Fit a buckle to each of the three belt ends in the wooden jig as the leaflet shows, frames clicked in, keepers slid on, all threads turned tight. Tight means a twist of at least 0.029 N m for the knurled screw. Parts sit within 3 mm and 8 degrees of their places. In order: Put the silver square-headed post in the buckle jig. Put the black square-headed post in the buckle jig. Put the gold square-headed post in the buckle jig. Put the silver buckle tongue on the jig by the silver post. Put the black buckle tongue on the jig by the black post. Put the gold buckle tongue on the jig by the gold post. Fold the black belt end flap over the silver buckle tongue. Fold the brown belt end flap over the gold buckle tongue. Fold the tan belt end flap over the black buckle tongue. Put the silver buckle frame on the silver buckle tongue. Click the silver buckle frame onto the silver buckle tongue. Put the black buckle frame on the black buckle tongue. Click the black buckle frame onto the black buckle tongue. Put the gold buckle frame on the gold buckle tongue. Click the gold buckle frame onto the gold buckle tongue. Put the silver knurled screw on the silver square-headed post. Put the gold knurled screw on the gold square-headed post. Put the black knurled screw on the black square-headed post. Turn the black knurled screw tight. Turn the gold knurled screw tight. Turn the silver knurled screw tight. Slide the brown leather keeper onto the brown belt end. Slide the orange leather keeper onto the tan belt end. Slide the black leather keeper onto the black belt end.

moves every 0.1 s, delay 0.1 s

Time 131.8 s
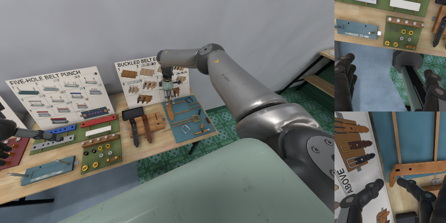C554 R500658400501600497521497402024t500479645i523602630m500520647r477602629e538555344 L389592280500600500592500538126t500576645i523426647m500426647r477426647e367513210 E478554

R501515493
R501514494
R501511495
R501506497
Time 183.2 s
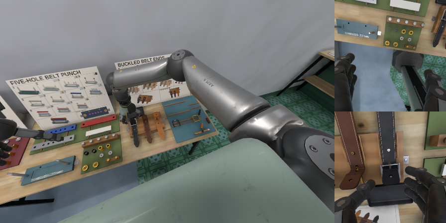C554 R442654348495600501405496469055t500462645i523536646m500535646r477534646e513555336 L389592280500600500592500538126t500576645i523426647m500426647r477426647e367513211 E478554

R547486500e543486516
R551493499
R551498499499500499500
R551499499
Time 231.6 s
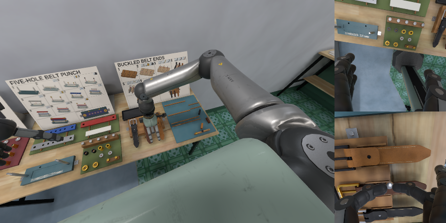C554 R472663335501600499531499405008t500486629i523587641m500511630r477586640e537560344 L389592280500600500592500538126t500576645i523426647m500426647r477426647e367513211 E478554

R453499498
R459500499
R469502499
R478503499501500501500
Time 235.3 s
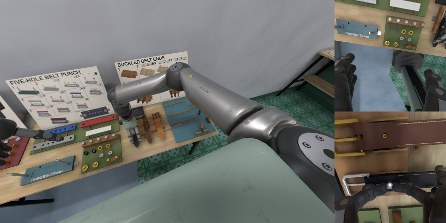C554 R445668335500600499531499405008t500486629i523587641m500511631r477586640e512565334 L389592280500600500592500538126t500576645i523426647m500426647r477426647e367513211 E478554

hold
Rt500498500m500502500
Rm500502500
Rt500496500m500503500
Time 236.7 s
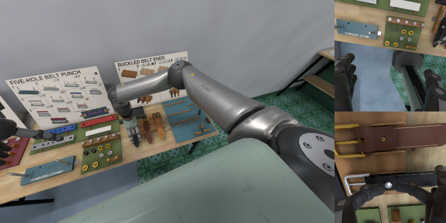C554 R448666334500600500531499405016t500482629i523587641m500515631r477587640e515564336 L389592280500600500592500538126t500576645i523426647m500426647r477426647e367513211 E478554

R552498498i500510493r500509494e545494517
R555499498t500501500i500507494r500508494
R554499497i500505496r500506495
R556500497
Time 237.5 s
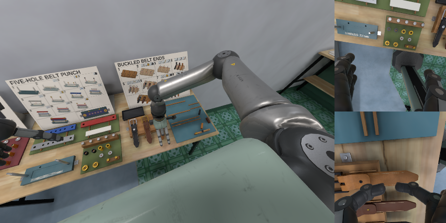C554 R492665333500600500531500405016t500483628i523602629m500516631r477600632e556561345 L389592280500600500592500538126t500576645i523426647m500426647r477426647e367513211 E478554

R555500497
R555499497
R554499497
R555500497
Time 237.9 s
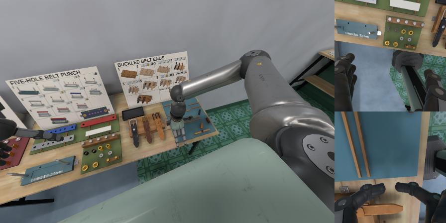C554 R515665332500600500531500405016t500483628i523602629m500516631r477600631e579559342 L389592280500600500592500538126t500576645i523426647m500426647r477426647e367513211 E478554

R554500497499501500500
R549501497
R543502498e535496475
R532505498
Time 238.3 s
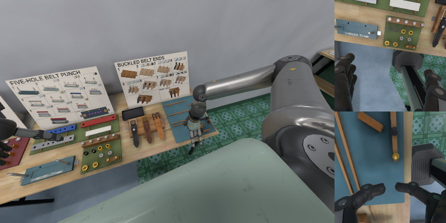C554 R538665331500600499530499405016t500483628i523602629m500516631r477600631e602558330 L389592280500600500592500538126t500576645i523426647m500426647r477426647e366513211 E478554

R521507498
R511505499
hold
hold
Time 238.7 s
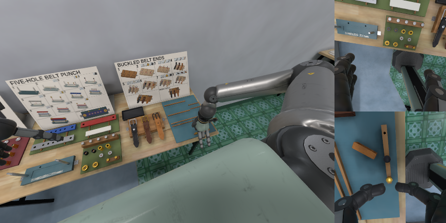C554 R548668331500600499530499405016t500483628i523602629m500516631r477600631e610557324 L389591281500600500592500538126t500576645i523426647m500426647r477426647e366513211 E478554

hold
hold
hold
R499500499
hold
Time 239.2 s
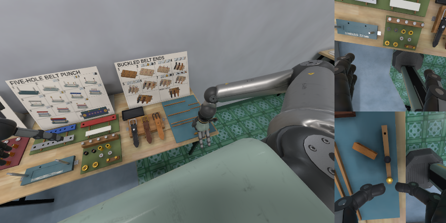C554 R548668331500600499530499405016t500483628i523602629m500516631r477600631e610557324 L389591281500600500592500538126t500576645i523426647m500426647r477426647e366513211 E478554

hold
R500499499
hold
R500500499
R500505499
R501511499
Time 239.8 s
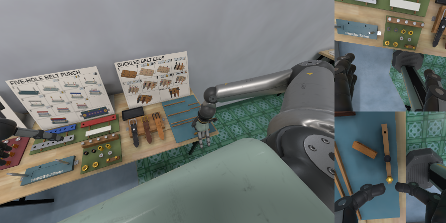C554 R548668331500600499530499405016t500483628i523602629m500516631r477600631e610558324 L389591281500600500592500538126t500576645i523426647m500426647r477426647e366513211 E478554

R501512499
R500510499
R501506499501499499500
hold
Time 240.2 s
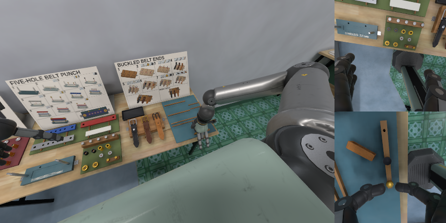C554 R548673331500600499530499405016t500483628i523602629m500516631r477600631e609560325 L389591281500600500592500538126t500576645i523426647m500426647r477426647e366513211 E478554

R500499499500500500500
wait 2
Rt500501500m500498500r500502498
Rt500505500m500495500
hold
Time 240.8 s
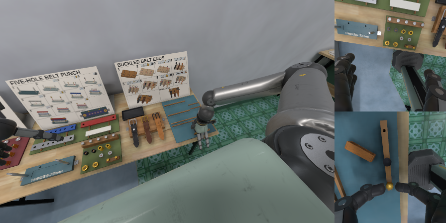C554 R548673331501600499530499405015t500483628i523602629m500516631r477600631e608560326 L389591281500600500592500538126t500576645i523426647m500426647r477426647e366513211 E478554

Rm500495500
Rt500503500m500495500
Rt500500499i500499501m500497498
Rt500501499i500495504m500496497r500499500
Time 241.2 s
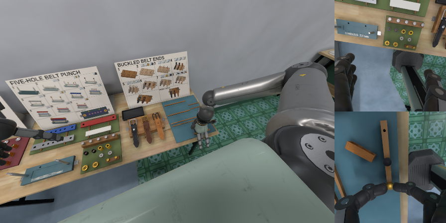C554 R548673331501600499530499405008t500486629i523602629m500512631r477600632e608560326 L389591281500600500592500538126t500576645i523426647m500426647r477426647e366513211 E478554

R500499499i500494505r500497502
Rt500503498i500494505m500496498r500497503
Ri500494505r500498501
R500498499i500494505
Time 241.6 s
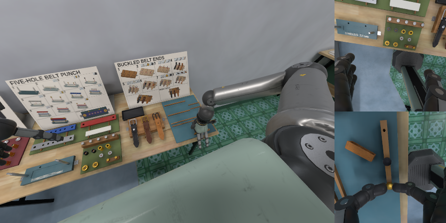C554 R548673331501600499530499405008t500486629i523597634m500511630r477594636e608560326 L389591281500600500592500538126t500576645i523426647m500426647r477426647e366513211 E478554

Ri500493505r500499500
R501498499t500503499i500496503r500495503
R501497499i500499500r500493504
R500495499i500499500
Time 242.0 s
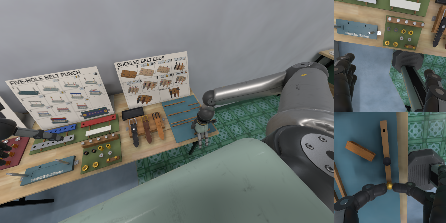C554 R548672331501600499530499405008t500486629i523590639m500511630r477592637e609560325 L389591281500600500592500538126t500576645i523426647m500426647r477426647e366513211 E478554

R500491499
R499487500i500497502
R492484501
R483482502
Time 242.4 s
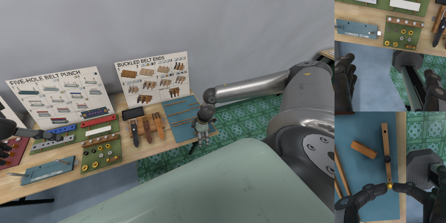C554 R547668331501600499530499405007t500486629i523589639m500511630r477587640e609558325 L389591281500600500592500538126t500576645i523426647m500426647r477426647e366513211 E478554

R469486503
R455492505e457498530
R449497506e448497532
R448499506
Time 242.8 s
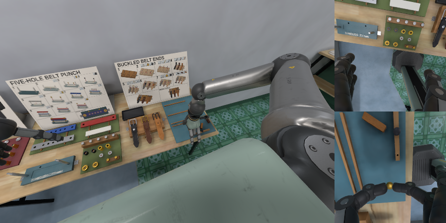C554 R532664333501600499530499405007t500486629i523587641m500511630r477587640e598557333 L389591281500600500592500538126t500576645i523426647m500426647r477426647e366513211 E478554

R449499505
R449499505
R450499506
R450500506
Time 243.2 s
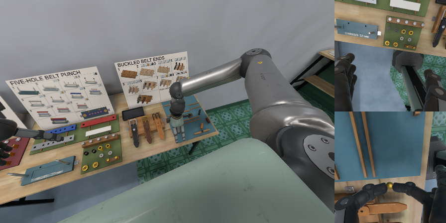C554 R510664335501600499530499405007t500486629i523587641m500511630r477587640e576558343 L389592280500600500592500538126t500576645i523426647m500426647r477426647e367513211 E478554

R450500505
R449499506e449500504
R450499506
R452499506
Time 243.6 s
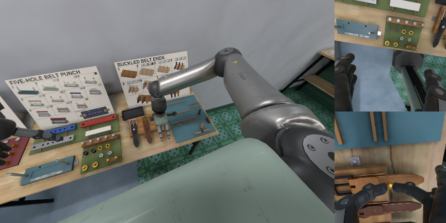C554 R487663338501600499530499405007t500486629i523587641m500511630r477587640e554558346 L389591280500600500592500538126t500576645i523426647m500426647r477426647e367512211 E478554

R456499504
R462500504
R471502503
R481504502
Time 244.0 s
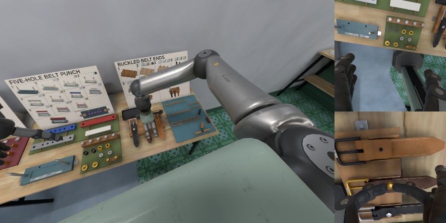C554 R469663340501600499530498405007t500486629i523587641m500511630r477587640e536559344 L389591280500600500592500538126t500576645i523426647m500426647r477426647e367513210 E478554

R491503501
hold
R502499500501500501500
hold
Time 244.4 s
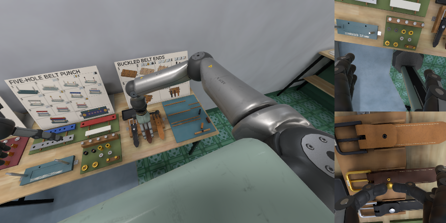C554 R465664341501600499530499405007t500486629i523587641m500511630r477587640e530560342 L389591280500600500592500538126t500576645i523426647m500426647r477426647e367513210 E478554

R501499499
hold
hold
hold
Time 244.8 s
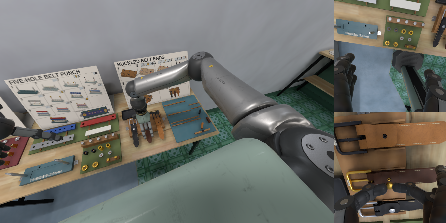C554 R465664341500600500530499405007t500486629i523587641m500511630r477587640e531560342 L389591280500600500592500538126t500576645i523426647m500426647r477426647e367513210 E478554

R503500499
Rt500503497i500499500m500496499
hold
R501499500
hold
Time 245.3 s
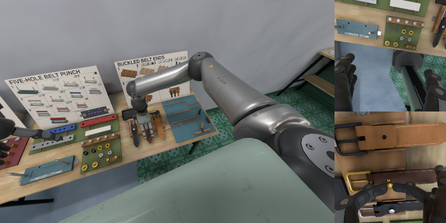C554 R465664341500600500530499405008t500486628i523586641m500511631r477587640e531561342 L389591280500600500592500538126t500576645i523426647m500426647r477426647e367513210 E478554

R501500500
R501502501
R501504501
R501504500
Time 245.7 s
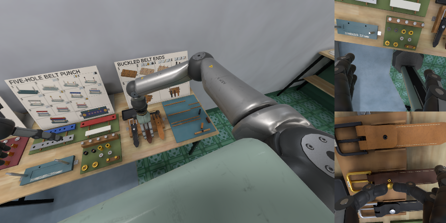C554 R465665341500600500530499405007t500487628i523586641m500512632r477587640e531561342 L389591280500600500592500538126t500576645i523426647m500426647r477426647e367513210 E478554

R501503499
R501503499
hold
R501501500t500502500m500495497
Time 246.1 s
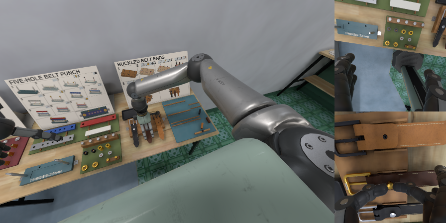C554 R465667341500600499531499405007t500487628i523586641m500512632r477587640e530562342 L389591280500600500592500538126t500576645i523426647m500426647r477426647e367513210 E478554

hold
hold
R501500499
Rt500502499i500502499m500497498r500501500
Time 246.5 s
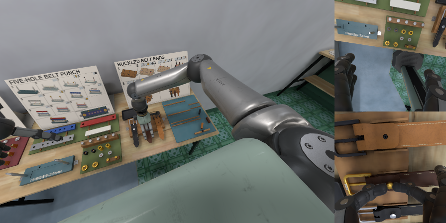C554 R465667341500600499530499405007t500486629i523586641m500511631r477587640e530562342 L389591280500600500592500538126t500576645i523426647m500426647r477426647e367513210 E478554

Ri500503499r500502499
Ri500503498
Ri500502499r500502499
hold
R501500500
